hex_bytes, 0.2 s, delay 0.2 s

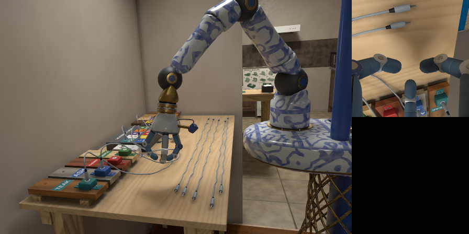R -62 302 702, -17 97 -16, -79 -23 -57, 30, tips 0 -23 133, 20 11 133, -19 11 133. Base. Camera 395, -1 23 97, 100 6 0

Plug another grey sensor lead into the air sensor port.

8366DF8E674D9889A5CA9800800800800800800800800800800800800
